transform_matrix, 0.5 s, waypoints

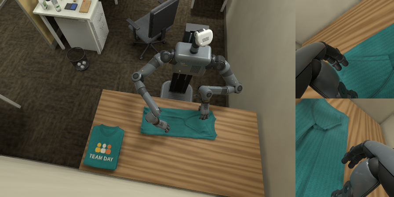R 602 -152 104, 0 0 -100, 18 98 0, 63, tips 17 7 124, 27 87 125, 6 87 124, -16 86 121. L 446 154 132, 0 -1 -100, -97 -24 0, 57, tips 17 -10 124, 27 -83 125, 6 -84 125, -16 -83 121. Base. Camera 1014 -209 1557, -41 -7 -91, -16 99 0
right matrix: -0.984 0.176 -0.001 0.602 0.176 0.984 0.005 -0.152 0.001 0.005 -1.000 0.104; gripper: 0.063; thumb: 0.017 0.007 0.124; index: 0.027 0.087 0.125; middle: 0.006 0.087 0.124; ring: -0.016 0.086 0.121
left matrix: 0.240 -0.971 0.002 0.446 -0.971 -0.240 -0.006 0.154 0.006 0.000 -1.000 0.132; gripper: 0.057; thumb: 0.017 -0.010 0.124; index: 0.027 -0.083 0.125; middle: 0.006 -0.084 0.125; ring: -0.016 -0.083 0.121
base: 0.000 0.000 0.000

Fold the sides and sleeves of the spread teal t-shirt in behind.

right matrix: -0.984 0.176 -0.001 0.602 0.176 0.984 0.004 -0.152 0.001 0.004 -1.000 0.061; gripper: 0.062; thumb: 0.017 0.008 0.124; index: 0.027 0.086 0.125
left matrix: 0.293 -0.956 -0.006 0.444 -0.956 -0.293 -0.007 0.135 0.005 0.008 -1.000 0.077; index: 0.027 -0.084 0.125
